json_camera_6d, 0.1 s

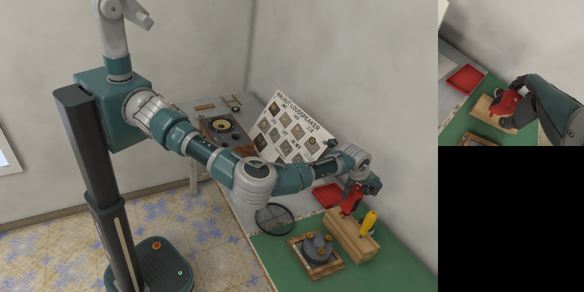R 454 157 951, -4 79 62, 93 -20 31, 70, tips 15 5 125, 23 89 126, 6 90 125, -10 40 66, -21 39 60. Base. Camera 898, 3 -79 -62
{"arm": {"position": [0.454, 0.157, 0.951], "rotation": [-0.363, -0.587, 0.723, 0.931, -0.195, 0.309], "gripper": 0.070, "thumb": [0.015, 0.005, 0.125], "index": [0.023, 0.089, 0.126], "middle": [0.006, 0.090, 0.125], "ring": [-0.010, 0.040, 0.066], "little": [-0.021, 0.039, 0.060]}, "base": [0.000, 0.000, 0.000]}

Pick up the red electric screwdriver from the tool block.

{"arm": {"position": [0.454, 0.164, 0.956], "rotation": [-0.365, -0.587, 0.723, 0.930, -0.197, 0.309], "gripper": 0.069, "thumb": [0.015, 0.005, 0.124], "index": [0.023, 0.089, 0.126], "middle": [0.006, 0.090, 0.125], "ring": [-0.010, 0.040, 0.066], "little": [-0.021, 0.039, 0.060]}, "base": [0.000, 0.000, 0.000]}
